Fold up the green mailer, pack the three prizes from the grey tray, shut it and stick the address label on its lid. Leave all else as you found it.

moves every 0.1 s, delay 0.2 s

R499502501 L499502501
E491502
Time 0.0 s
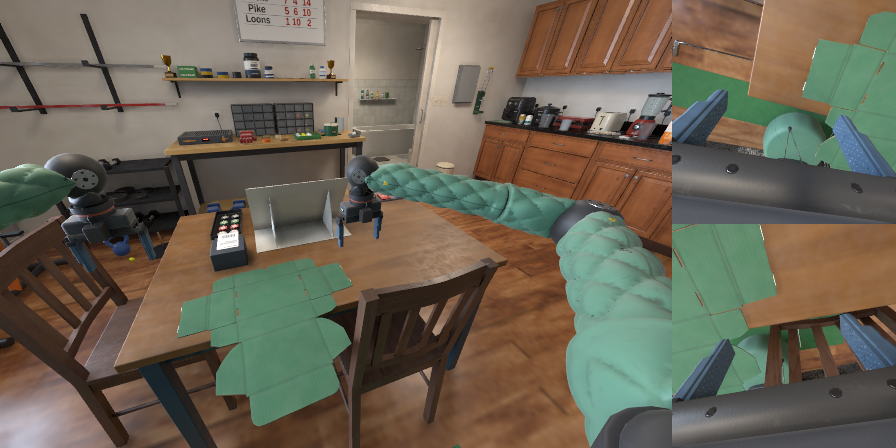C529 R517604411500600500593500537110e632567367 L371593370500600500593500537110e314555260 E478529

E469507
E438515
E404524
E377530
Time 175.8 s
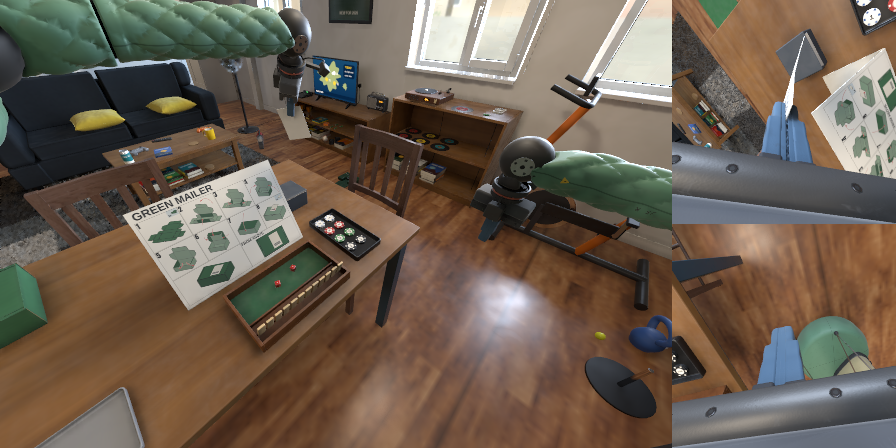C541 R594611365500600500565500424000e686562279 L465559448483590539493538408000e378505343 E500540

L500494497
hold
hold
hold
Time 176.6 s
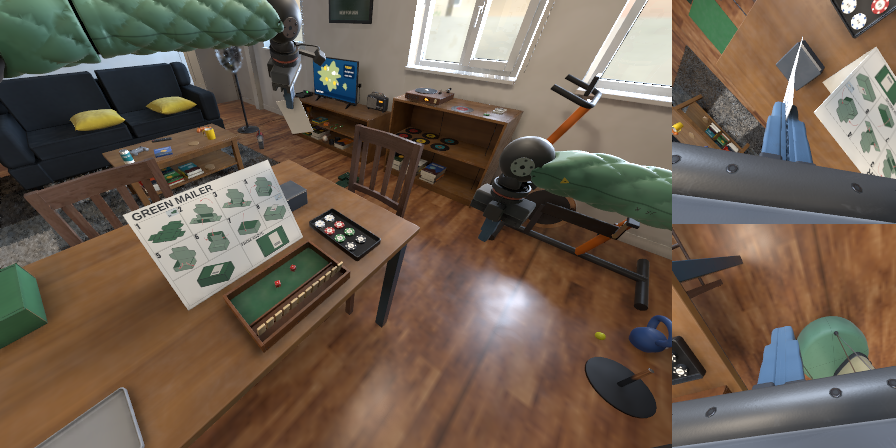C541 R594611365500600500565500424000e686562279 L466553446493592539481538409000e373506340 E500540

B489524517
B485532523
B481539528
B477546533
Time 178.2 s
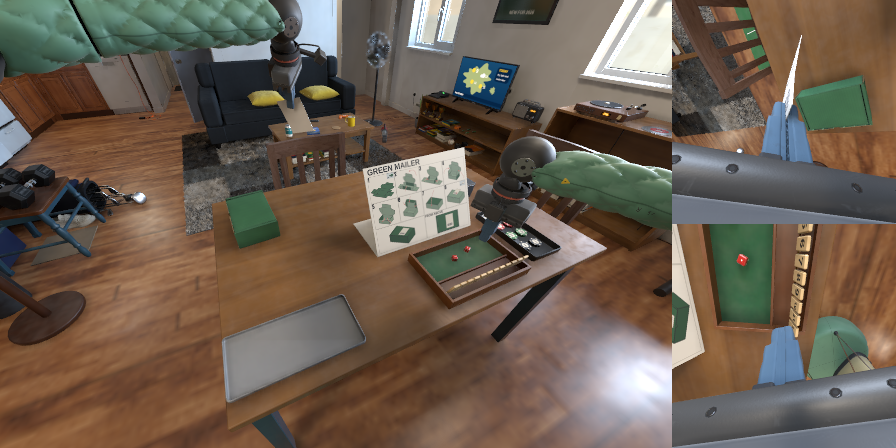C541 R594611365500600500565500424000e690562277 L466553445493592540481538409000e379506343 E500540

B483534525
L503498499500500501500 B487527520
B492518513
B495510507
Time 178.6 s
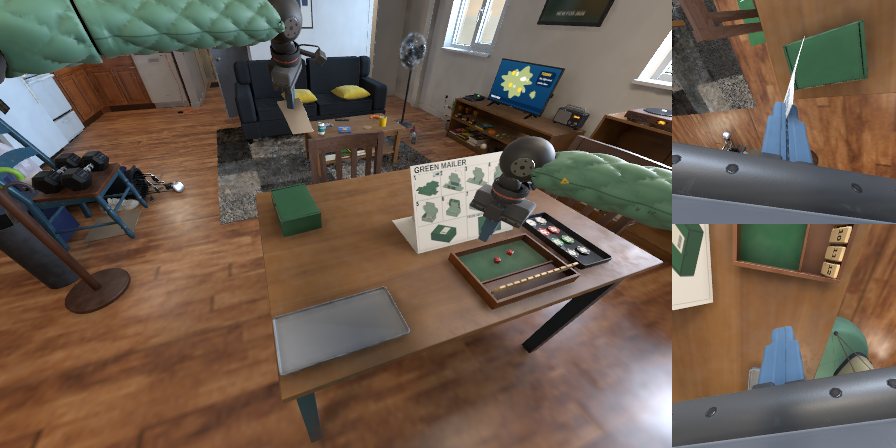C541 R594611365500600500565500424000e687562279 L466553446493592540481538409000e375506341 E500540

hold
hold
hold
hold
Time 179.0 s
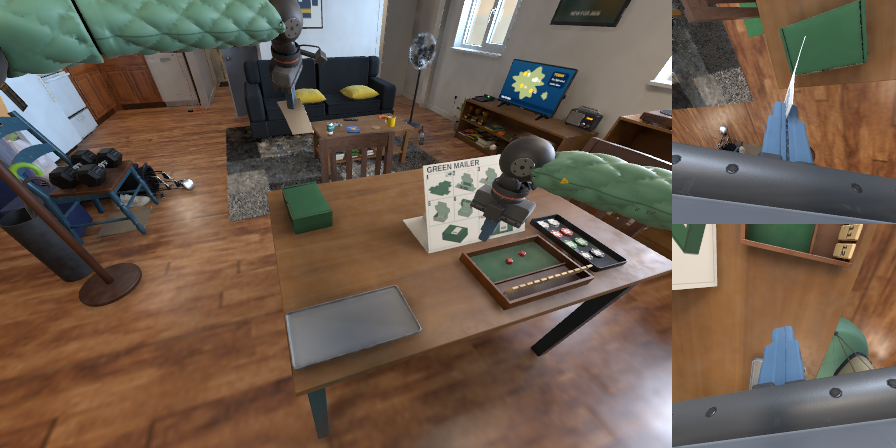C541 R594611365500600500565500424000e687562279 L466553446493592539481537409000e375506341 E500540

hold
hold
hold
hold
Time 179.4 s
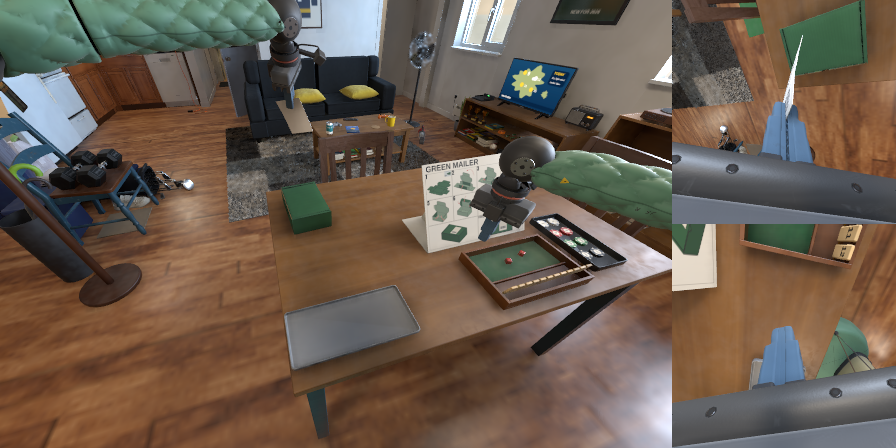C541 R594611365500600500565500424000e686562279 L466553446493592539481538409000e373506340 E500540

L501516501502508499500
R496499501 L502534503504515498500
R480500515499502502500 L501544504505518497500e486533504
R464502530498503503500 L502542504506518497500e487531503
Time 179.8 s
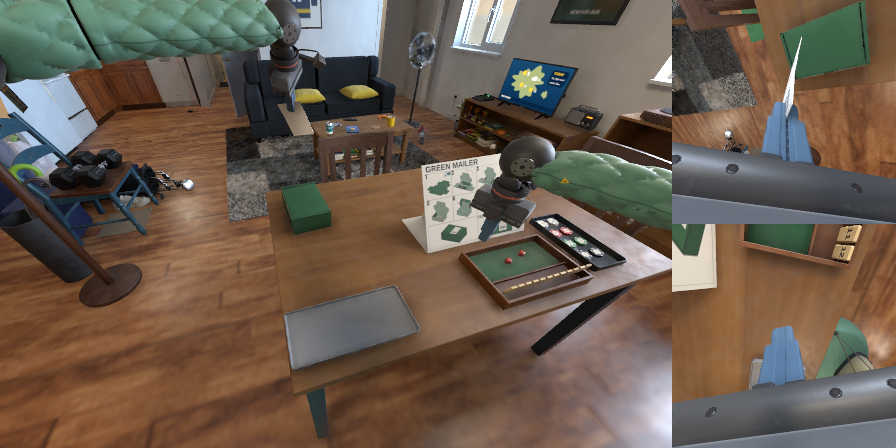C541 R593611365500600500565500424000e686562279 L466557446496591542474539412000e372508340 E500540

R456504537497504504500 L503543504506519497500e488533503
R456504538498504504500 L504543503505519497500e489534503
R457504538498504505500 L504542502507519497500e490535503
R458503536498505505500 L504539501508518498500e491533502
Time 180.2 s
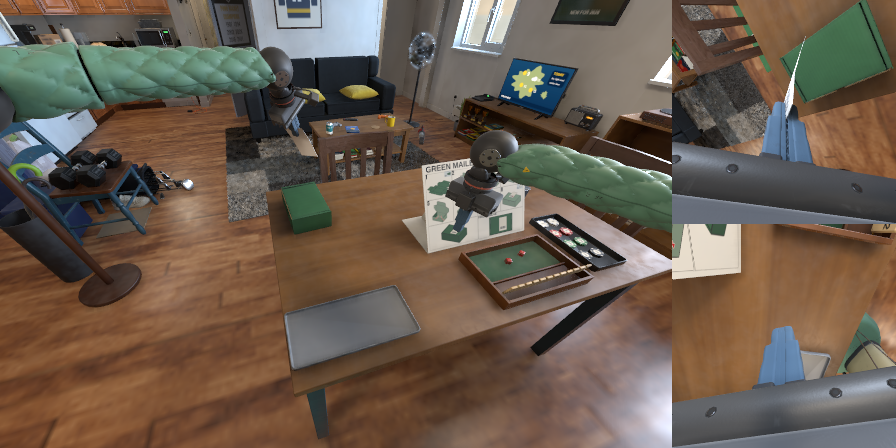C541 R579612378495600497561500421000e679565294 L468576448512587548453547425000e365520340 E500540

R456503536498505505500 L504541502509517498500e492536502
R456503536498504504500 L504540503510516498500e495534503
R456504537498504504500 L503540503510517499500e494533501
R456504538498504505500 L503538502510517499500e497532502
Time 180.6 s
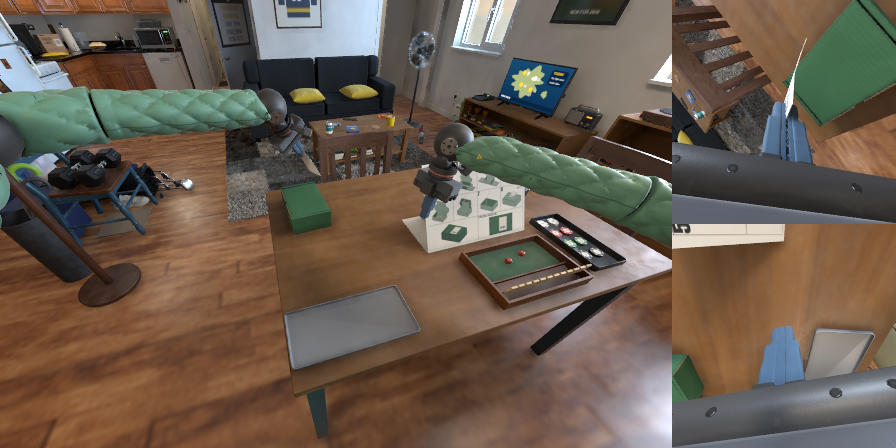C541 R564614392489599494556501417000e666569314 L470592450525582551439555443000e360533339 E500540

R458503537498504505500 L502533502509514498500e497530501
R456503537499504505500 L502531501508512498500e498528501
R456503537499505505500 L500530499505508499500
R457505537498505504500 L498532498
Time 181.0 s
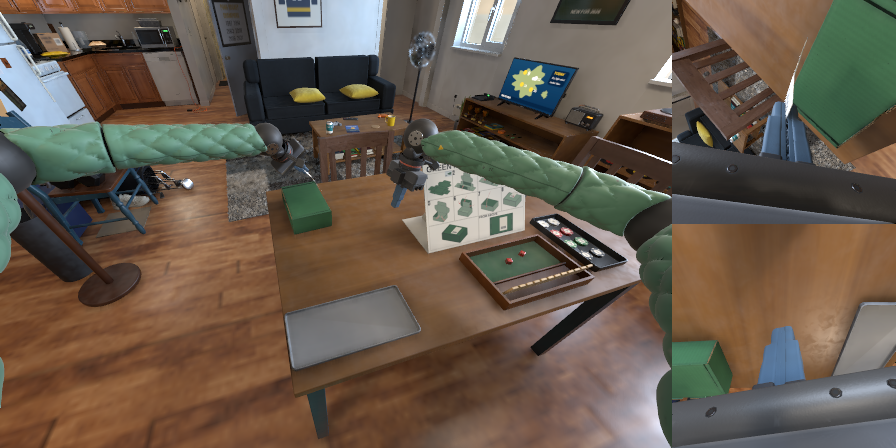C541 R543617410481598490550501414000e651573330 L472611451541573555429563469000e356545338 E500540

R457504538498504504500 L493531496
R458503537498504505500 L488528495
R457503537498505505500 L485527493
R457504537499505505500 L486526493e499514499
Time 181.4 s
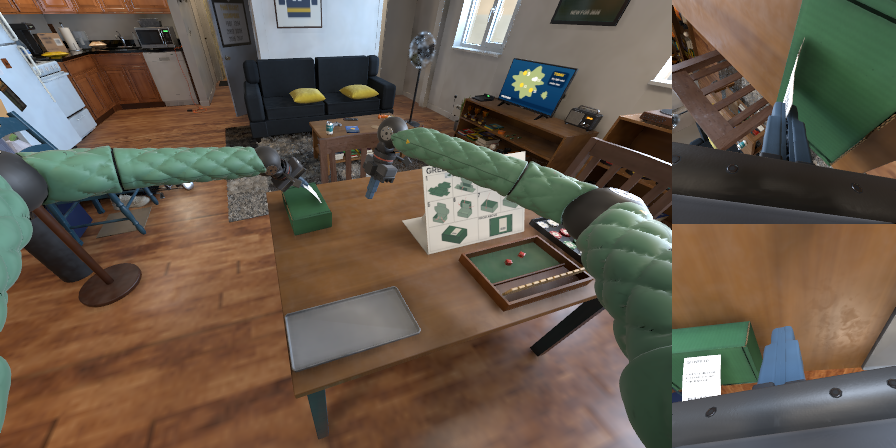C541 R525620426474596488545501411000e632576343 L470626450544571555428564474000e355554337 E500540

R458504537499504504500 L487524494
R458504538498504505500 L490521495
R457503538498505505500 L493513496
R457507534499505505500
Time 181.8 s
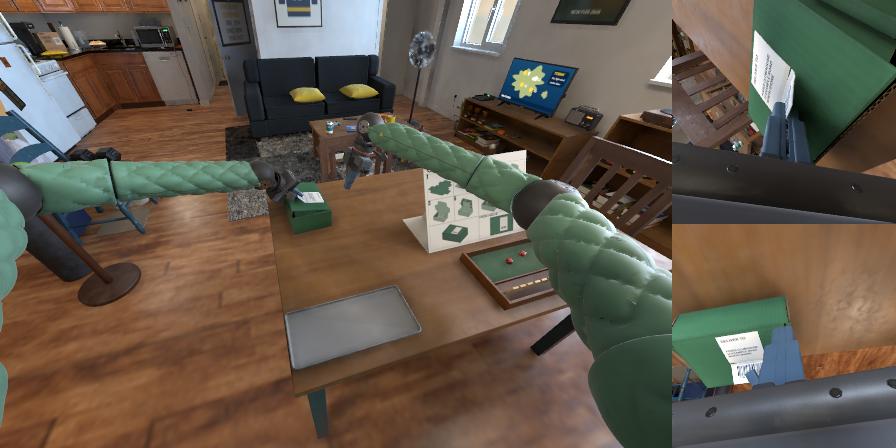C541 R507621443467593486539500408000e612578354 L465635448544571555428564474000e352558335 E500540

R458514521500503503500
R461520507500502502500
R475516501
R493505499
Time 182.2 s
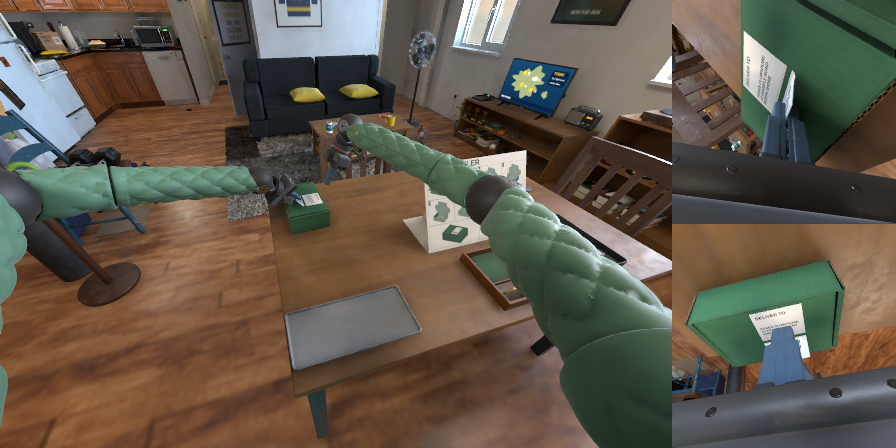C541 R488626455461591485534499406000e589579361 L464638448544571555428565474000e352560333 E500540

hold
hold
hold
hold
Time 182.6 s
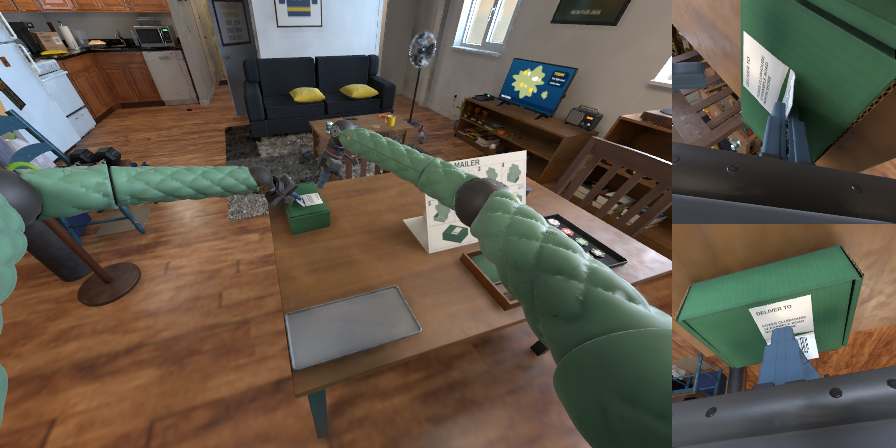C541 R484629455460591486533500406000e584581361 L464638448544571555428564474000e352560334 E500540

hold
hold
R501498499
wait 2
R494515496
R488530494
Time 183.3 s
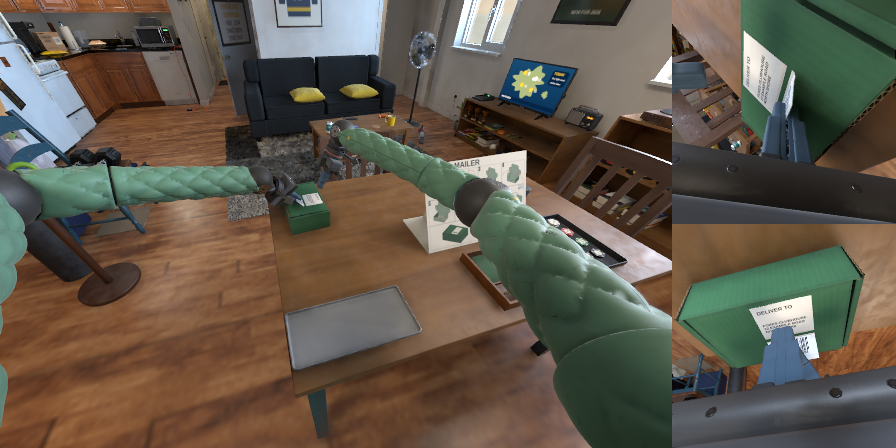C541 R484629455460591486533500406000e584581361 L464638448544571555428564474000e352560334 E500540

R489531495
R496518498 L501499499500500500512
R500508498 L501498499
L502497499
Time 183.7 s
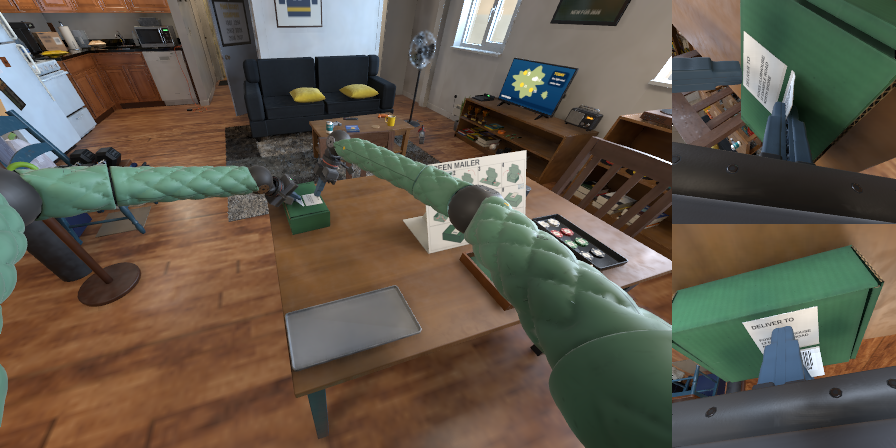C541 R480638454460591486533500406000e581586361 L464638448544571555428564474000e352560334 E500540

hold
L499497498
L491496495
L481493492
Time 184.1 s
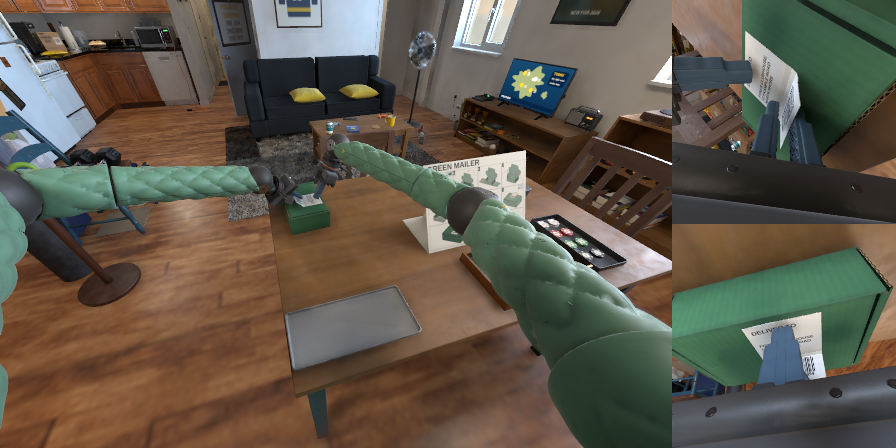C541 R479641454460591486533500406000e580587361 L464638448544571555428564474012e352560334 E500540

L471490492
R501501498e487504501 L464487494e484493486
R501494498e489498502 L457484497e483491483
R498488497500500498500 L453481498e481493481
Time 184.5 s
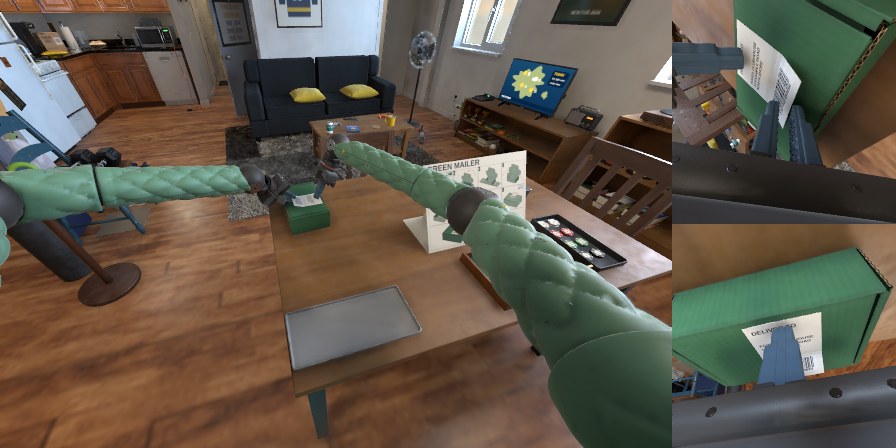C541 R480640454460591486533500406000e580587361 L458636446544571555428564474012e346558329 E500540

R485488493503500493500 L452480498e482496481
R472495488505500488500 L452480497e483500481
R477505490504500490500 L451481497e483502481
R491514495 L454483498500500500540e486504483
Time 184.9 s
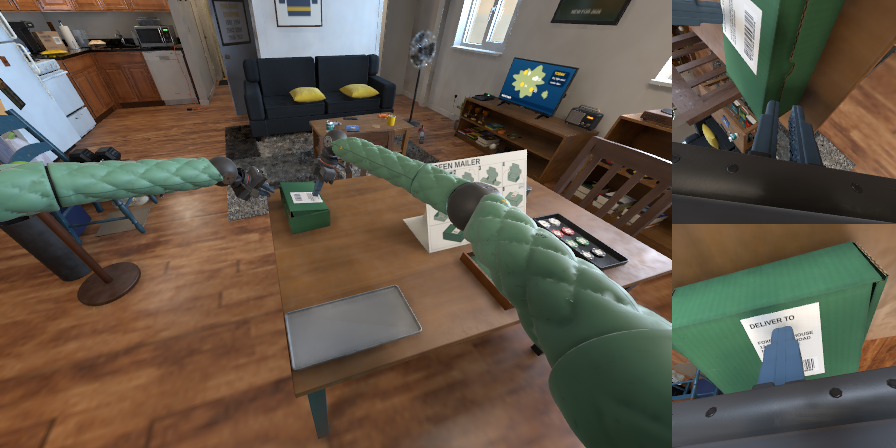C541 R477638452464592487533500406000e579583362 L436629445544571555428564474012e336553318 E500540

R501512499 L473489500500500501540e495504493
R502503499 L494495500500500501540e502505503
R502493499 L503498500500500500540e504505507
R498487498500500499500 L502499499500500500540e504504506
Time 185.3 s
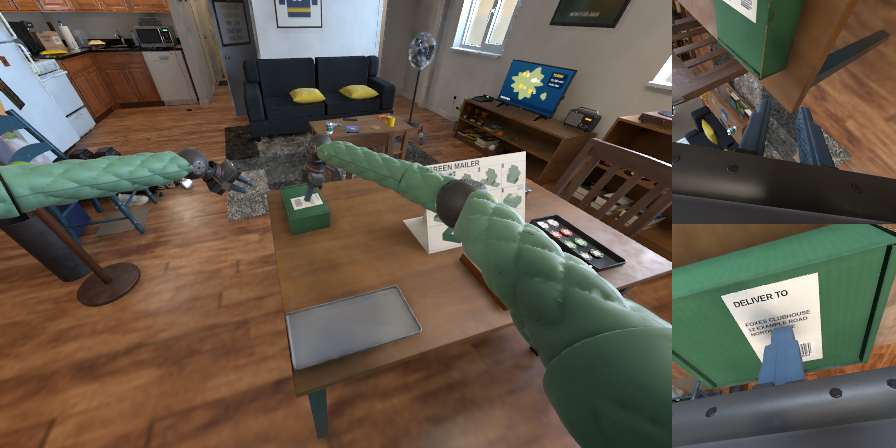C541 R471641451473596491533500406000e574583363 L419623445544571555428565474038e330553310 E500540

R483487492502500493500 L500498498500500500533
R470494487505500487500
R475505489504499490500 L500498498
R490514495502500496500
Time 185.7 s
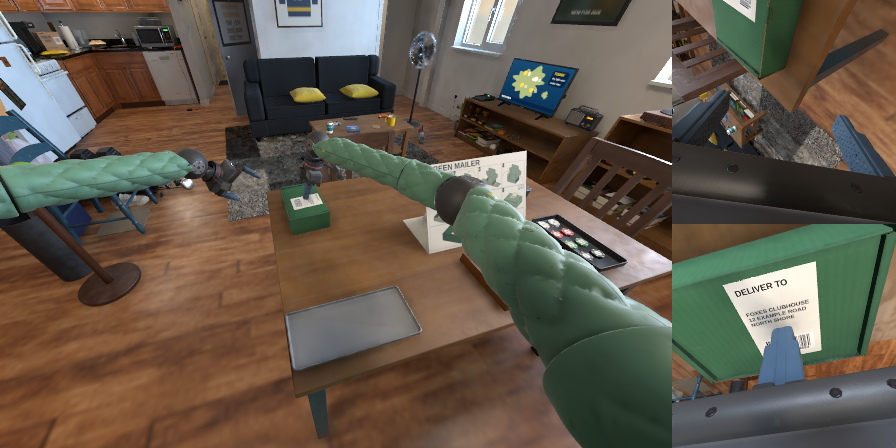C541 R468639449476597491533500406000e571580363 L418623445544571555428564474110e329553309 E500540

R500512499
R499502498500500500500
R498492497
R498481497
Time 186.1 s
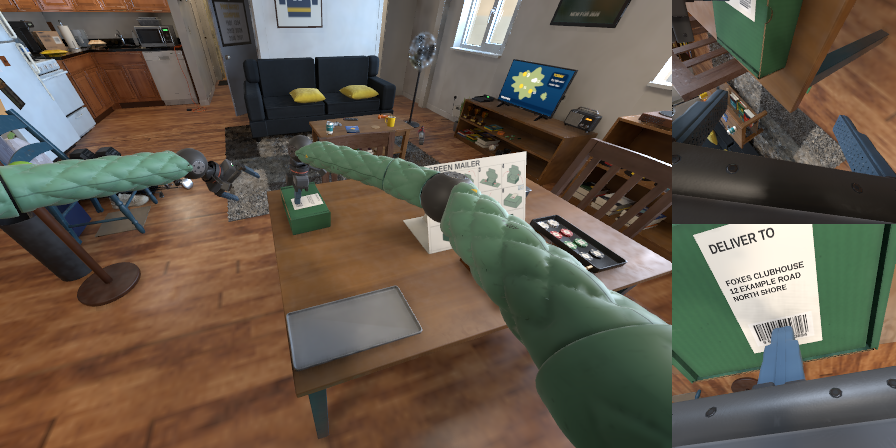C541 R462642447485599495533500406000e565579364 L419623445544571555428565474110e330553309 E500540

R504467500
R513460503500500500526
R527465507
R539478510500500501540
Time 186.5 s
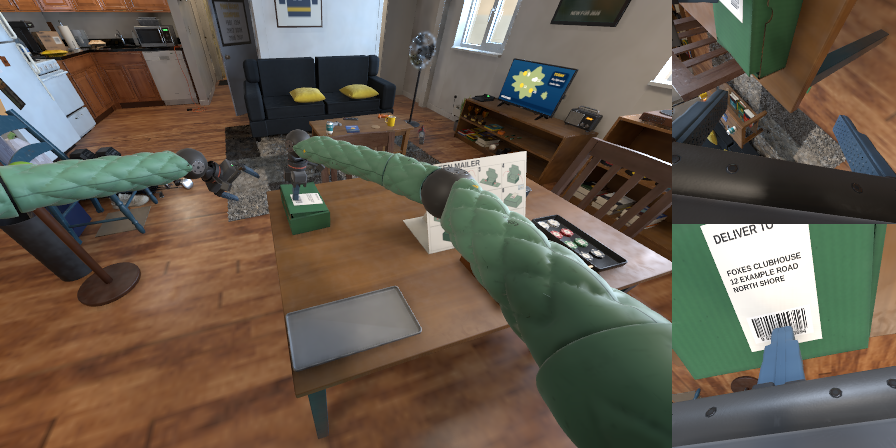C541 R461636447486599495533500406000e565575365 L418623445544571555428565474110e330553309 E500540

R546487513500500501540
R548490514500500500540
R546490513500500500528
R546490513500500500530
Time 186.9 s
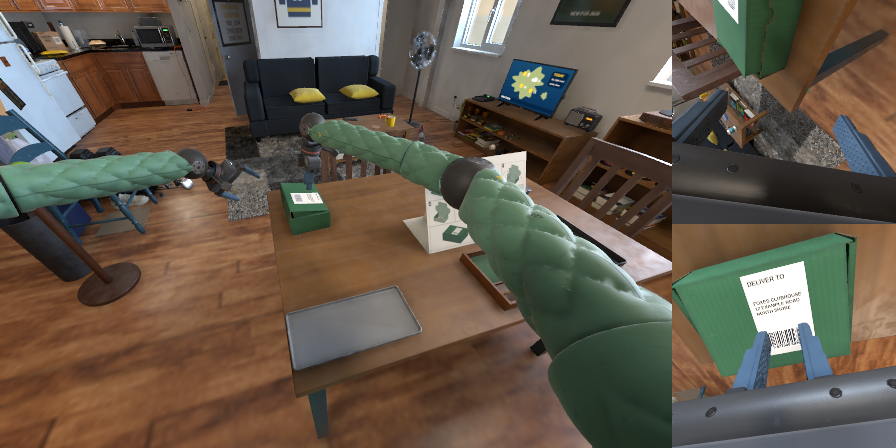C541 R473626451485599495533500406030e576570365 L419623445544571555428564474110e330553309 E500540

R548489513
R548489513500500500522
R546490513
R543491513
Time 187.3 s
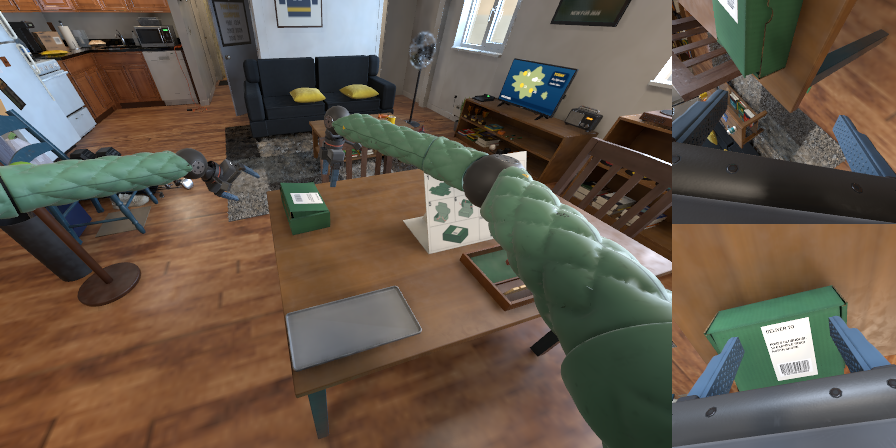C541 R495622457485599495533500406089e587568363 L418623445544571555428565474110e329553309 E500540

R527493507
hold
hold
R500499499
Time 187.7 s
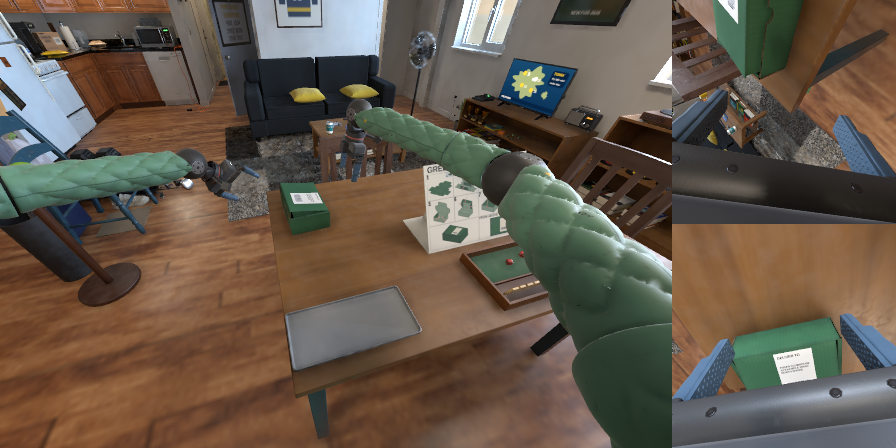C541 R511618463485599495533500406110e594566361 L418623445544571555428564474110e329553309 E500540

hold
hold
L503498498
L503498498
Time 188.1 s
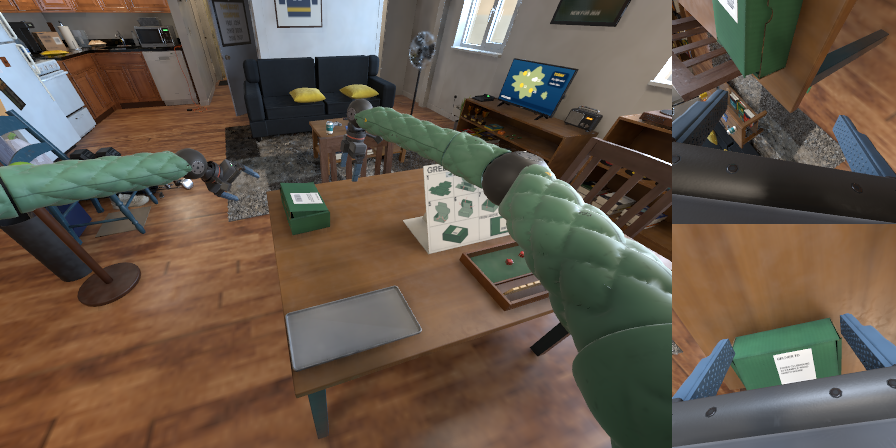C541 R512618463485599495533500406110e595566361 L418623445544571555428565474110e329553309 E500540

hold
L502498499
hold
hold
R479501494500500498500
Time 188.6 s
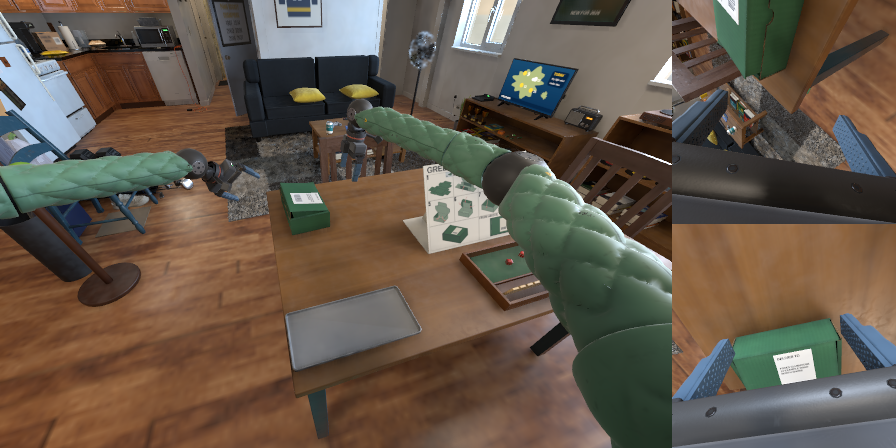C541 R512618463485599495533500406110e594566361 L418623445544571555428564474110e329553309 E500540

R456504490501500496500
R444505488502499495500
R445505488502500495500
R447505488502500495500
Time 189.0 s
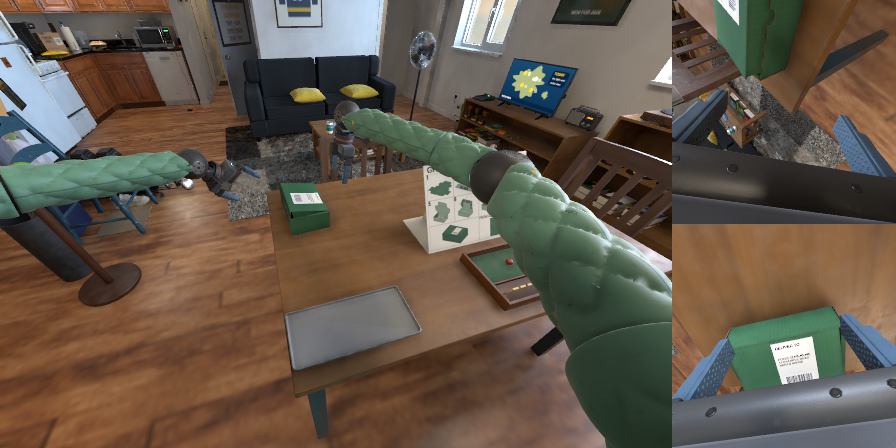C541 R499620460489599496533500406110e588566363 L418623445544571555428564474110e329553309 E500540

R449505488502500496500
R448506488502500496500
R450509488502500496500
R457521489502499497500
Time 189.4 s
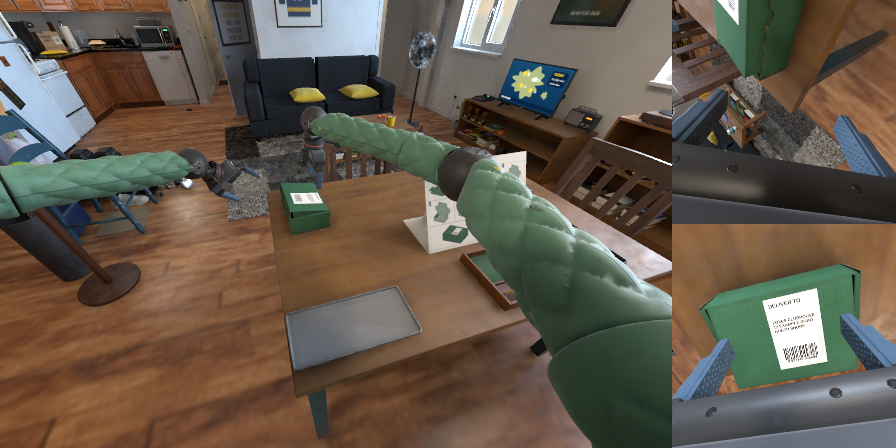C541 R477623456496600498533500406110e571565365 L419623445544571555428564474110e330553309 E500540

R469533491501500498500
R482533493
R492524496
R498521497
